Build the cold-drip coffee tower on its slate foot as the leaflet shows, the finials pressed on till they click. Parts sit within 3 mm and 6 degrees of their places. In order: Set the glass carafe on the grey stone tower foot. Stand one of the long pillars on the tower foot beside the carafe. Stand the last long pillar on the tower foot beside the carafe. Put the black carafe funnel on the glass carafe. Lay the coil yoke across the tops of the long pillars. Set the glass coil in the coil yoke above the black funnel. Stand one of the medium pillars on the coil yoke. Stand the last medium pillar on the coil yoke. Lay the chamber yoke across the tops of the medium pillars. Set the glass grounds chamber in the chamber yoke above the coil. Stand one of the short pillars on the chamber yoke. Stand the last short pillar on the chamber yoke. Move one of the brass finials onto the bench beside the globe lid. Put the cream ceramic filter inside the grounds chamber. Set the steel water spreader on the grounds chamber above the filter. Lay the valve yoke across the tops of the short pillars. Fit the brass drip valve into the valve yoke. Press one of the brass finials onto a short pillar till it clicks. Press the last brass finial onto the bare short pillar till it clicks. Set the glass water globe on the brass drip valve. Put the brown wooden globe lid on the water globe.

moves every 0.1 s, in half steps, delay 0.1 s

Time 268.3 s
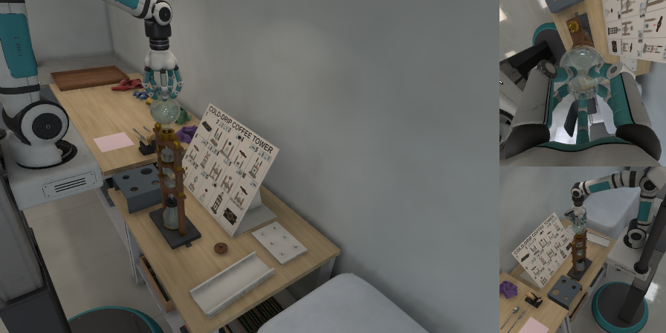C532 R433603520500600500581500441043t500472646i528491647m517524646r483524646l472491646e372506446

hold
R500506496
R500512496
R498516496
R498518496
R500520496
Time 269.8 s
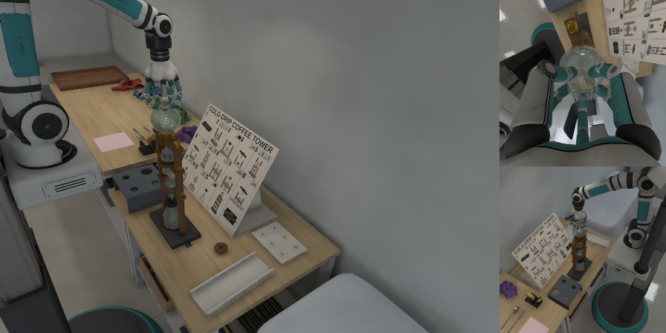C532 R433612520500600500581500441043t500472646i528491647m517524646r483524646l472491646e374506448

hold
R500500496i471511483m485473484l529509484
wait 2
R501502497t500516493i477509489m488479489r512481489l523507489
R501504497t500506498i492503497m496492497r504493497l508502497
R501502497t500499500i500500501m500500501r500500501l500499500
Ri501500500m500501500r500501500
R500502496t500499500l499500500
Ri500500499m501500499r500500499
Rt500498499i502499499m502502499r498502499l498499499
R499498498t500493499i507498499m504505499r495506500l494498499
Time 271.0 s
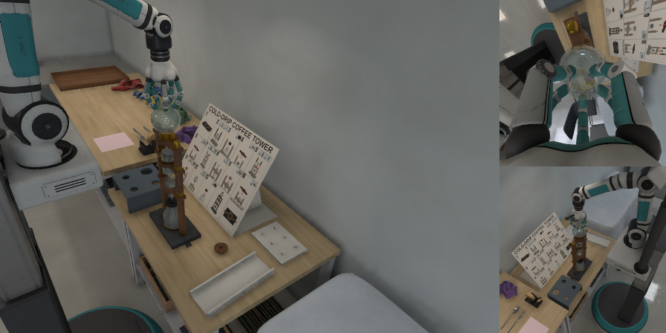C532 R433612520500600500581500441047t500469647i530491647m519526647r482526646l469490647e374506448

R499488498t500490500i509497500m505507500r494508501l492497500
R502472495t500493501i506498500m503504501r496505501l494498501
R511448489r499501500
R523434482l499500500
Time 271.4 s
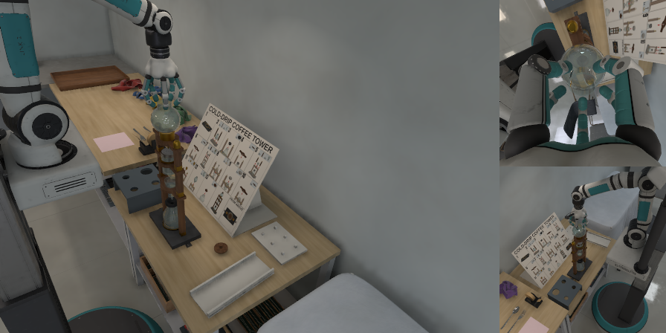C532 R433608520500600500581500441063t500460647i537488647m523532647r477532647l463488647e374506447

R551456467t500501500l501500500
R579492451
R593514443
R594522440
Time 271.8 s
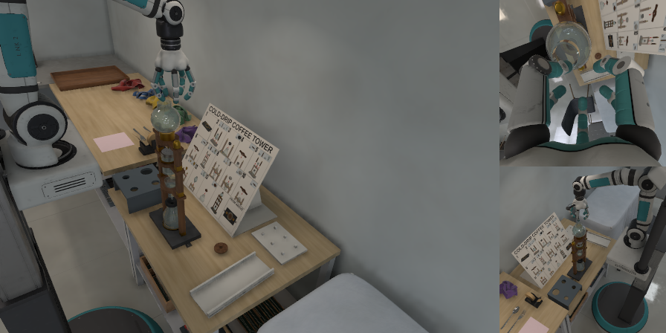C532 R446601512500600501581500441062t500461647i537488647m523532647r477532646l463488647e374506447

R592524441
R591526442
R587536444499498498500
R582548448
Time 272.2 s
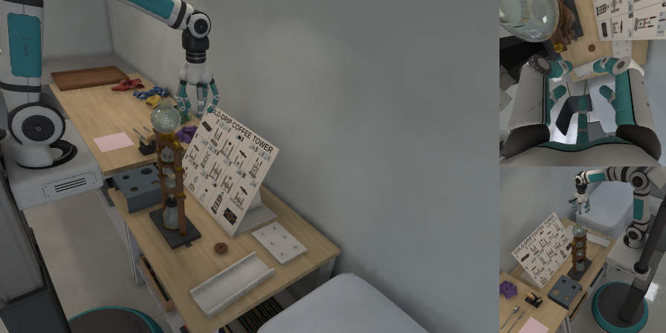C532 R466607501499600501581501441062t500461647i537488647m523532647r477532646l463488647e383507452

R576562453
R564574457
R551586465
R535596474
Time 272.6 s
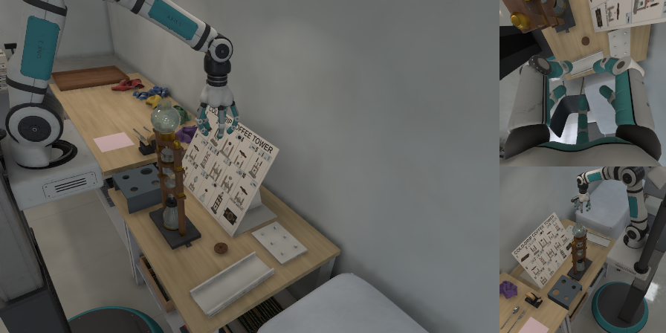C532 R481621492499600500581501442062t500461647i537488647m523532647r477532646l463488647e397511455

R522604484
R509606492
R503608497
R498608496
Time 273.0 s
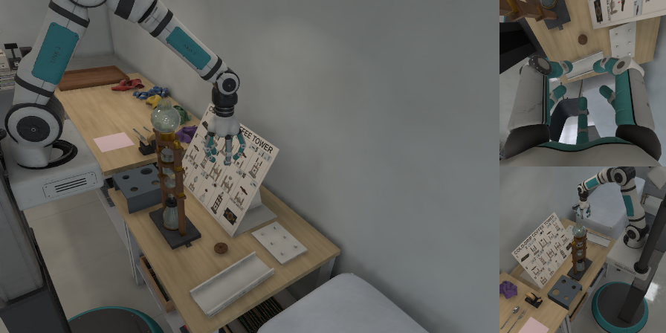C532 R486644489500600500581500442062t500461647i537488647m523532647r477532646l463488647e410517459

R497606499
R497606499
R497606499
R499608498
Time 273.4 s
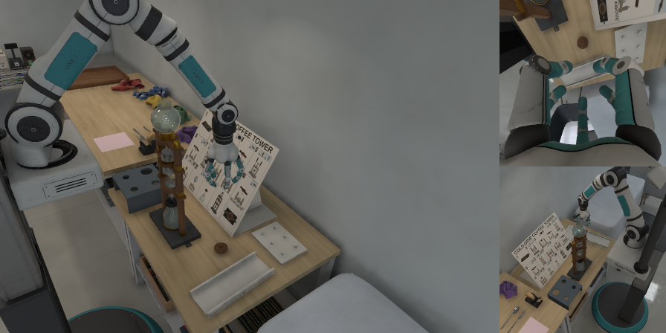C532 R486668489500600500581500442062t500461647i537488647m523532647r477532646l463488647e423526464

R499606498
R497606497
R497606499
R499608498
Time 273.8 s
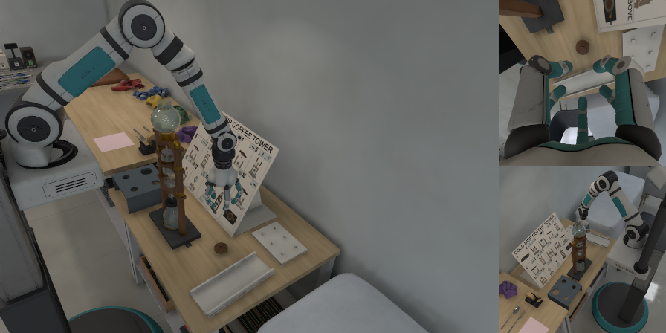C532 R486691489500600500581500442062t500461647i537488647m523532647r477532646l463488647e435539469

R499606498
R497606497
R497606499
R497606499
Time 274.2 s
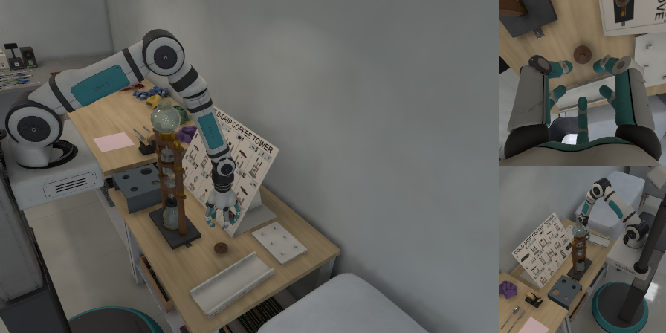C532 R486715489500600500581500442062t500461647i537488647m523532647r477532646l463488647e446557473

R499598498
R499586498
R499560498
R497536499
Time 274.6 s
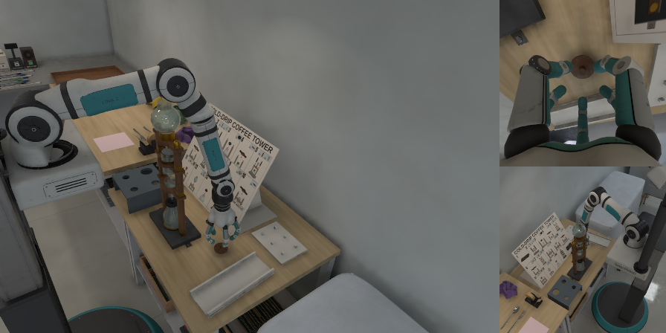C532 R486735489500600500581500442062t500461647i537488647m523532647r477532646l463488647e452575475

R499516498
hold
hold
hold
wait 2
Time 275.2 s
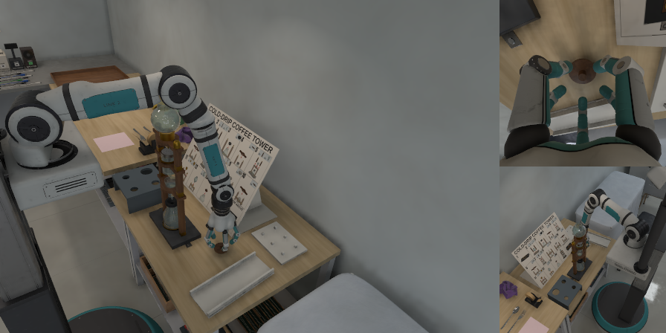C532 R486738489500600500581500442062t500461647i537488647m523532647r477532646l463488647e453580476

R498496501
hold
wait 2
R498504501t500504500i497501500m498496500r501498501l504501500
R498512501t500506500i495501500m497495500r502497501l505502500
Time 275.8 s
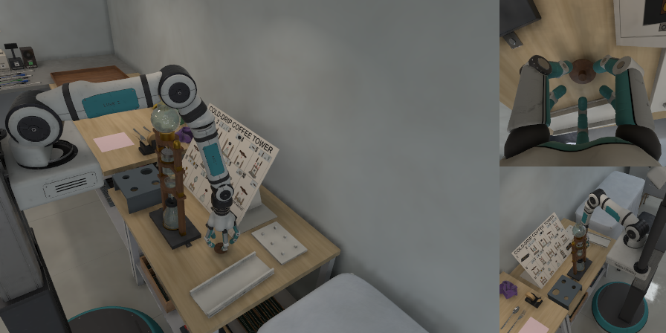C532 R486738489500600500581500442062t500461647i537488647m523532647r477532646l463488647e452580476

R497522499m497495500l505502500
R497528499t500506500i495501500m496495500r503496500l505502500
R497526499t500506500i495502500m496495500r504495500l505502500
R497518499t500506500i495502500m496495500r504495500l505502500
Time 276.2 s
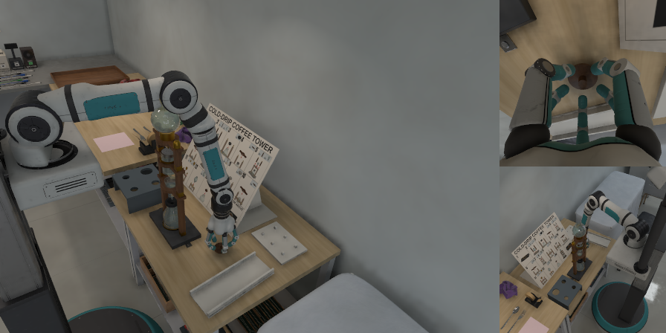C532 R486743489500600500581500442050t500468647i532489647m519526647r479528647l469490647e453584476

Rt500506500i495502500m496495500r504495500l505502500
Rt500506500i495502500m496495500r504495500l505502500
R499498498t500503500i495502500m499499499r504495500l501500500
Rt500500499i495502500r501499499l501500499
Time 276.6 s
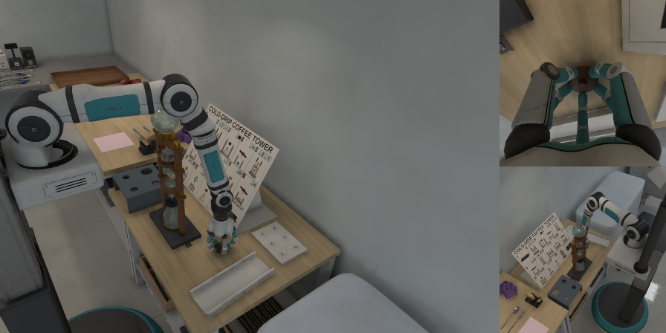C532 R485745489500600500581500442040t500474648i526491647m517523648r483523648l473491648e453586476

Ri495502500
Ri495502500
Ri495501500
Ri495501500
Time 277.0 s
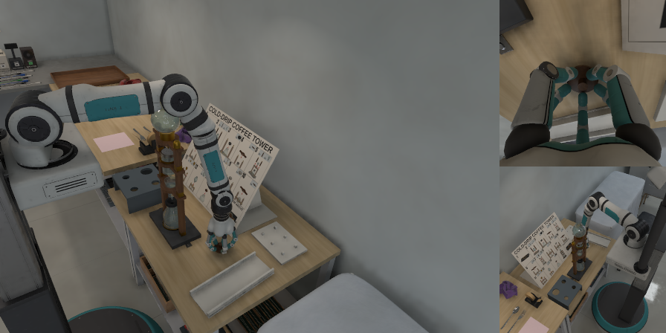C532 R486745489500600500581500442039t500473647i521493647m517523647r484523647l472491647e453586476

Ri495501500
Ri495502500
Ri495502500
R499500498498498501500i495502500
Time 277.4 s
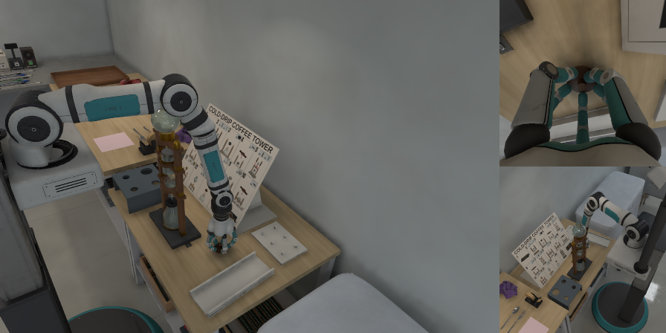C532 R486745489500600500581500442039t500473646i516495647m516522647r484523646l473491647e453586476

Ri495502500
R497500499500500500500i495502500
Ri495502500
Ri495502500
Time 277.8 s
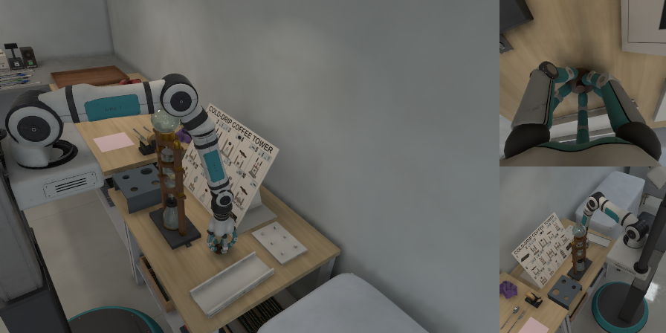C532 R486745489500600500582500442039t500474646i510497647m516522647r484523646l473491647e453586476

Ri494502502
Rt500502499i493502500m498497499r502497499l504501499
Rt500507497i491503493m494491496r506491496l511503496
Rt500512495i486505486m490486492r510486492l517505492
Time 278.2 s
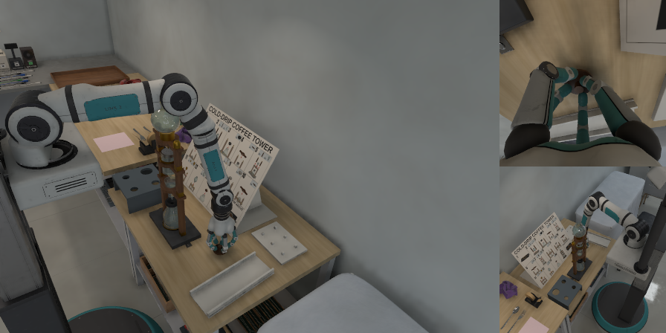C532 R486744489500600500582500442036t500474646i504498648m515521646r485521646l474492646e453586476

R499490498t500512495i487504487m490486492r510486492l516505492
R499470498i489504490m494491494r507489493
R499442498t500503498i489504491m497496497r506490494
R499418498t500499500i492503494m500499500r503493496l507504496
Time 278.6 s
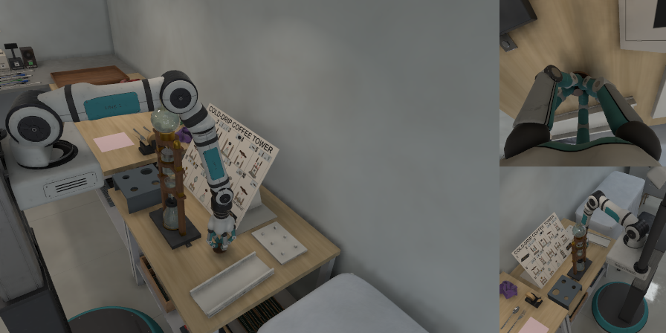C532 R485741489500600500582500442015t500485642i501499643m507510640r490517643l481492644e453584476

R500402500t500493503i501501500m505507504r498501501l498501500
R500394500t500492504i501500501m506508505r497501502l497501501
R499390498t500498501i495502497m501502501r501496499l504503498
R499388498t500506497i488504491m495493495r506490494l511505494
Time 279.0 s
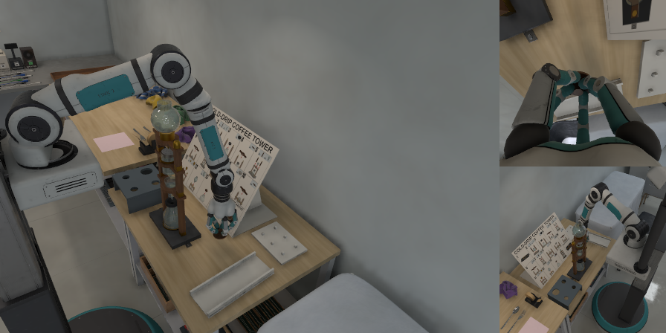C532 R486720489500600500582500442026t500479645i503499644m511516644r488518645l479492644e449566475

R499390498t500509496i488504491m493490494r507488493l513506493
R500390500t500506497
R497390499m497496498r505490494l511505494
R499390498m498497498
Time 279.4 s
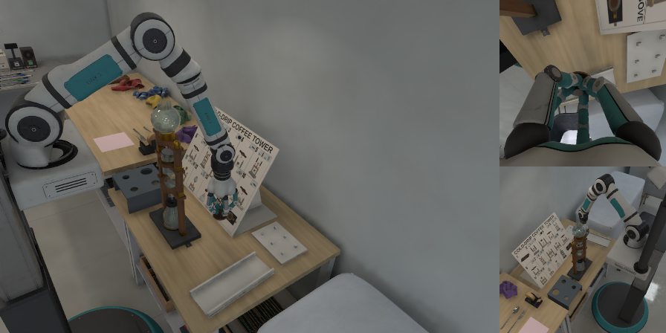C532 R486696489501600500582500442015t500485642i501499643m507510640r490517644l481492644e440547471

R499390498
R499390498
R499390498
R500390500t500496502i497502498m503503502r499497500l503503499
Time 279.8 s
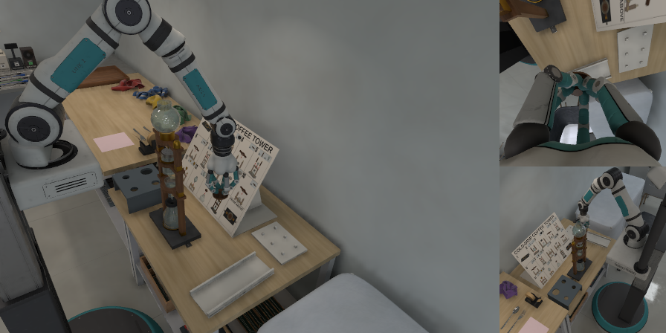C532 R485673489500600500582500442014t500485641i501499643m507510641r491516643l481492644e428531467

R500390500t500492504i502500501m506507504r495502502l497502501
R499390498
R497390499t500499500i496501497m501500500r500496498l505504497
R494390501t500507496i489503492m494492495r506489494l512505493
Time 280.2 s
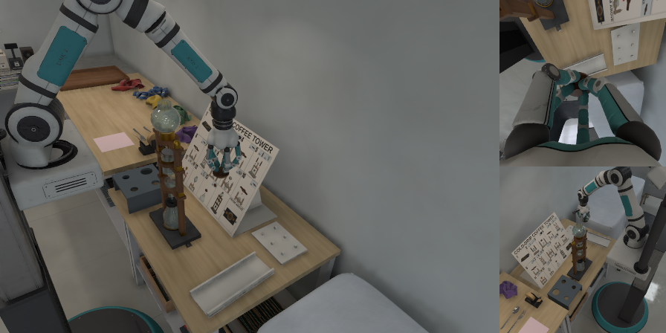C532 R485649489500600500582500442027t500478645i502499643m512516644r488519645l478492645e416520462

R485392506t500509496i488504492m493490494r507488493l514505493
R477394512t500506497i490503493m495493495l511505494
R465400519m497496497
R453406527t500499500i495503496m500499500r502493497l505505497
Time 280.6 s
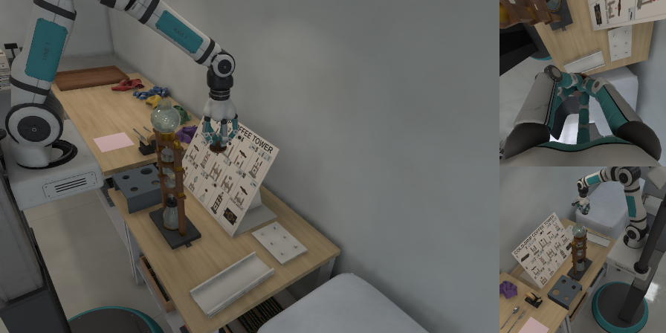C532 R482626491501600500582500442014t500485642i497500641m507510640r492516642l485491642e402513457

R439418535t500494503i505499504m505506504r496503503l495501503
R430428540t500494504i506499505m505506505r495504504l494500504
R421440544t500495505i508498509m504506506r495504505l494499505
R416450547501502502500t500499503i504499507m501502503r499501503l499500503
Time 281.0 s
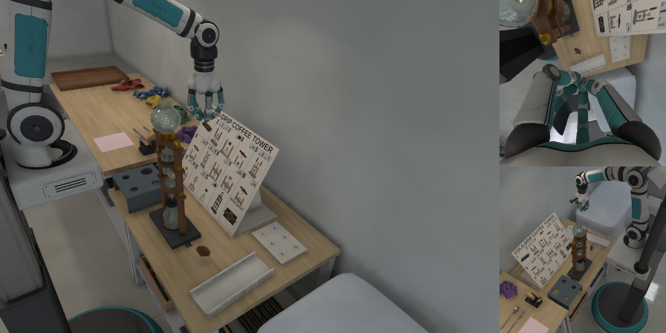C532 R468609500501600500582499442022t500480644i500500643m511515644r489515644l482494644e388508453

R414456549t500502501m499499502
R413460550t500505500m497496500r502497500l504501500
R413462550t500505500m497496500r503496500l505502500
R414466549t500505500m497495500
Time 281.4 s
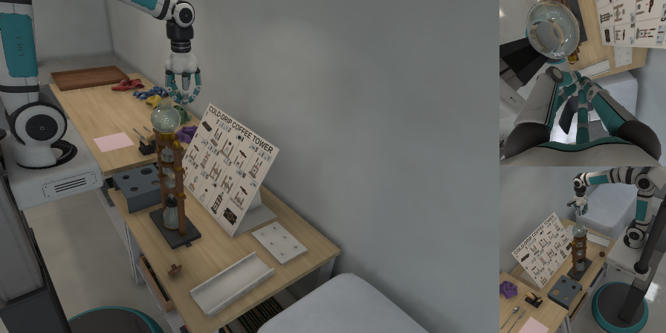C532 R450600510501600500581499441020t500482647i504499649m510514647r489515646l482494647e376506449

R422482546t500505500m497496500r503496500l505502500
R435500536t500505500m497495500r503496500l505502500
R461516521t500506500m496495499r503496500l505502500
R485524506t500506499m496494499r503496500l505502500
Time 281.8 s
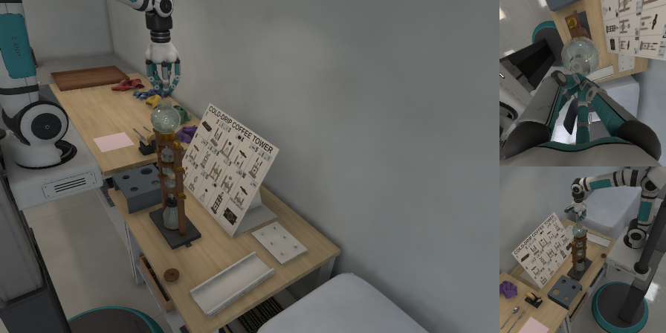C532 R434598520501600500581499442011t500487648i503499649m508511648r492511647l487496647e371506445

R500518500t500507499m495493500r503496500l506502500
Rt500508499m494492501r503495500l507502501
Rt500508498m494491499r505493501l508502501
R498498496t500506497i497500499m494490496r505492500l509503499
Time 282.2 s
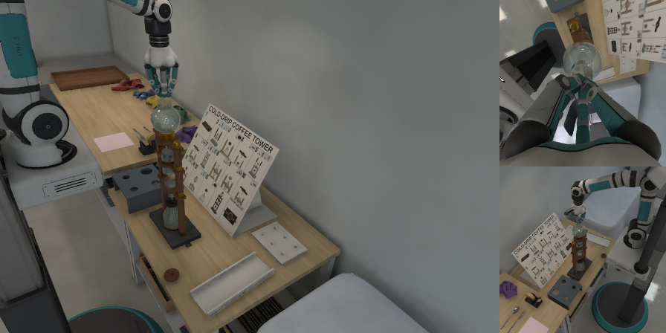C532 R433601520500600500581500441008t500489650i504500649m507511652r494510649l490497650e372506445

Rt500508495i494501497m492487493r505492494l511503495
Ri495501497m492487494l511503495
R502498495t500509495i494502496r505492492l511504494
Ri494502497m492487494r505492494
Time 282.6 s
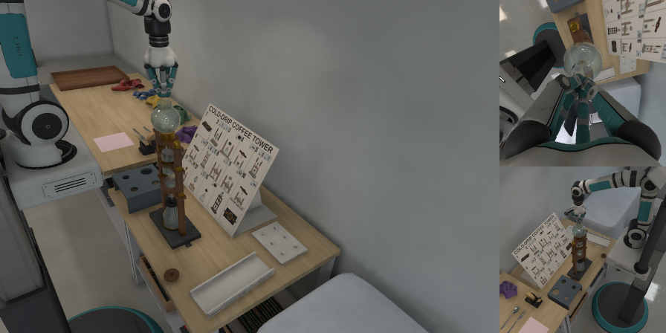C532 R433601520500600500581500441007t500489649i504500649m507510653r494509649l491497651e372506445

R500500496t500508496i495503497
R500500496
Rm493488494
Rt500507496l510504495
R500492496t500505497i498502499m494490495r504494496l508503496
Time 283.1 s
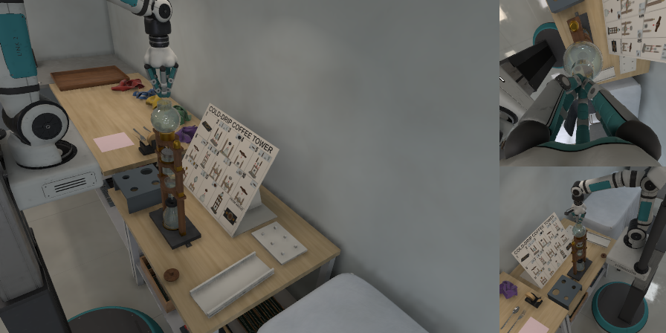C532 R433601520500600500581500441006t500489649i504500649m507510652r494509649l491497651e372506445

R502478495t500496498i506499501m500497497r500501498l498500498
R512472477t500485499i518495501m507507497r494509498l485496499
R529474451t500482499i522494500m511513497r492511498l481494498
R542490426t500488499i522494501l486496497
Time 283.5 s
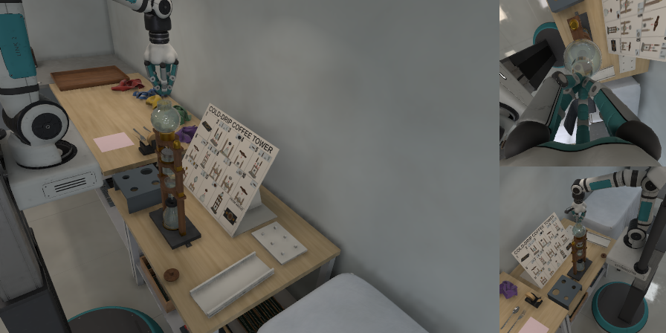C532 R434598518500600500581500441012t500484648i506498649m508511652r494510647l489496650e371506444

R551512411t500496499i510497498m505506497
R552534406t500501499l498499498
R546548409m499499498
R539560412t500501500i500499499
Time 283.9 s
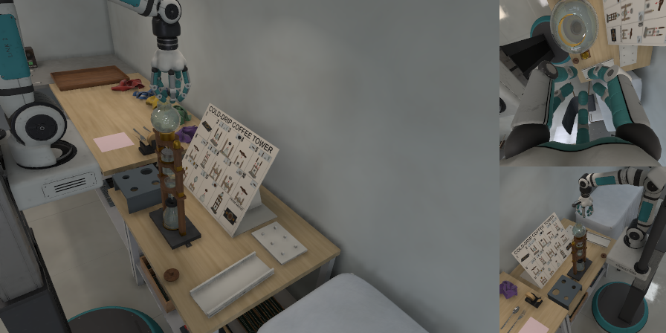C532 R444599501499600501581501441035t500472647i524494648m516520648r487520646l476492647e368506442

R530572418t500501500r499500500
R520584424t500501500l501500500
R509592433t500501500
R500598444t500501500m499500500
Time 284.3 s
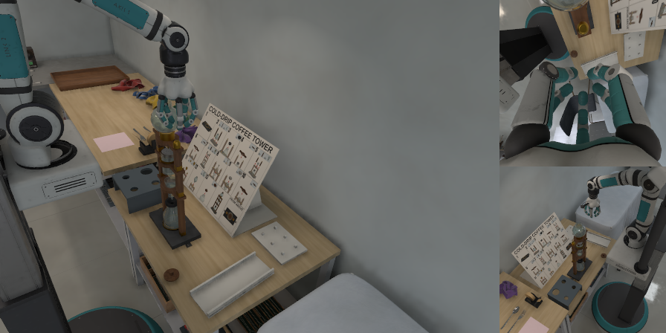C532 R451615484499600501581501441035t500474647i524493647m516520647r486520646l475492646e370506444

R493602453
R489604459
R487604460
R485604461
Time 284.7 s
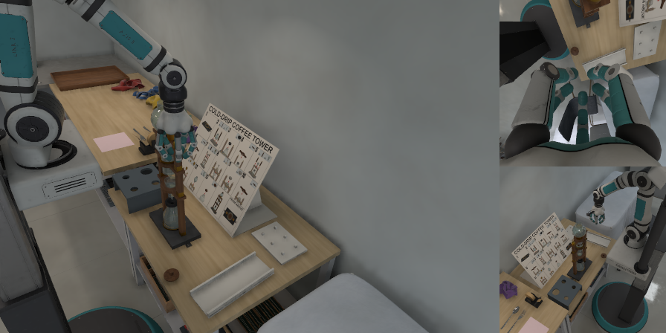C532 R450637474499600500581501441034t500475647i524493647m515520647r486520646l476492646e379507447

R485604461
R485604461
R485604461
R485604461499498498500
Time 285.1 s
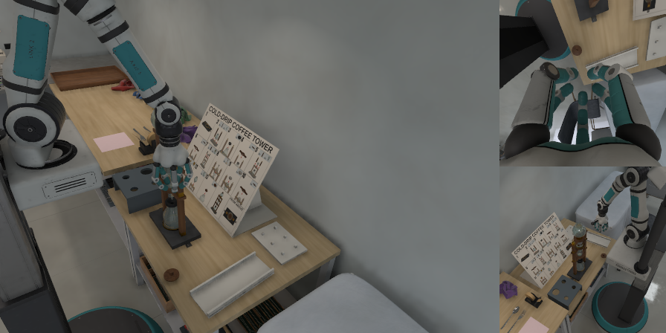C532 R448659466499600500581501441034t500475647i524493647m515520647r486520646l476492646e396510451

R487604464
R489604468
R490600472
R491598478
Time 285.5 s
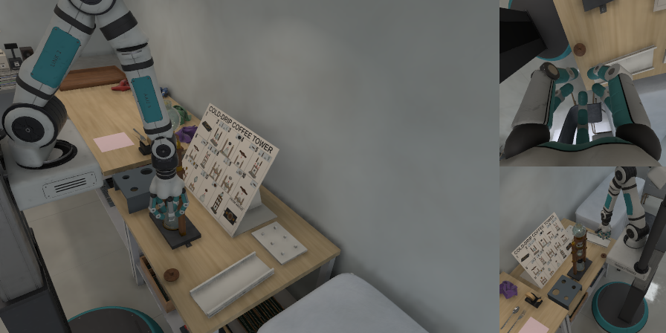C532 R445682458500600500582500442034t500475647i524493647m515520647r486520646l476492646e420521453

R490598482
R495598487
R495598489
R497598493
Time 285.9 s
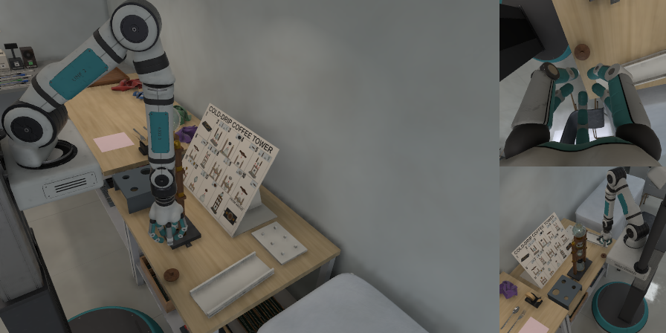C532 R444704454500600500582500442034t500475647i524493647m515520647r486520646l476492646e440540454

R497598497
R497596499
R497592499
R499574498
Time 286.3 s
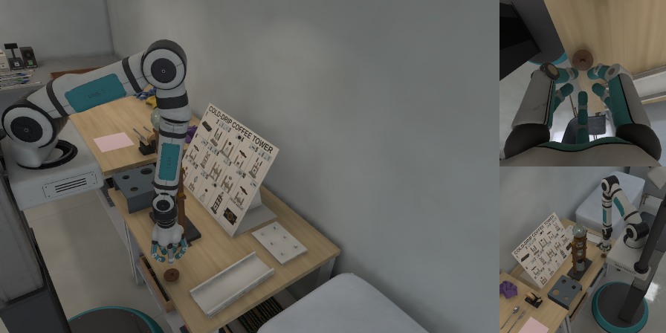C532 R443726454500600500582500442034t500475647i524493647m515520647r486520646l476492646e452562455

R499550498
R497528499
hold
R500500500
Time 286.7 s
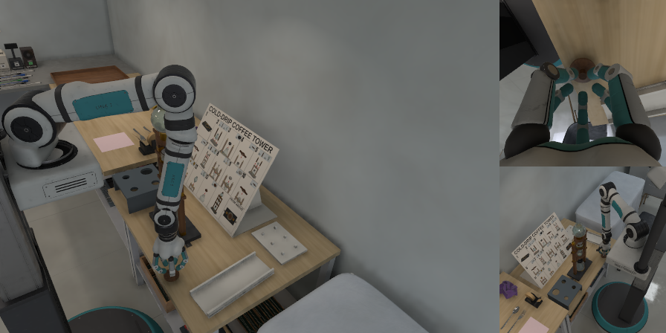C532 R443738453500600500582500442034t500475647i524493647m515520647r486520646l476492646e457574455

hold
hold
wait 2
R496498502
hold
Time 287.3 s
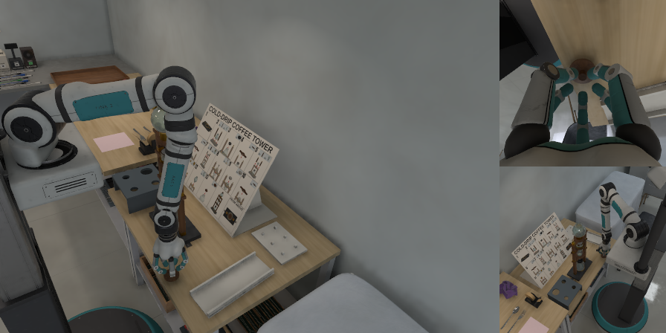C532 R443738454500600500582500442034t500475647i524493647m515520647r486520646l476492646e457575455

R498498501
hold
hold
R499506498
R499512498
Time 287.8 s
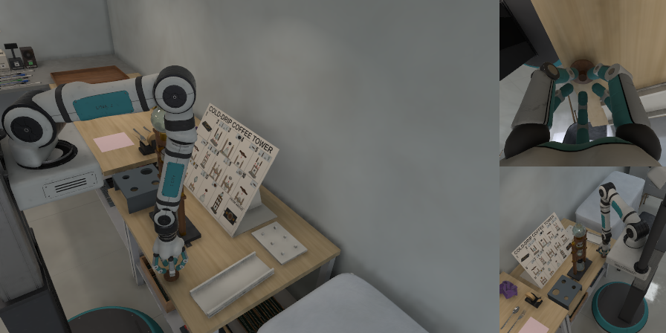C532 R443738454500600500582500442034t500475647i524493647m515520647r486520646l476492646e457575456

R497522499
R498530501
R500526500
R499516498
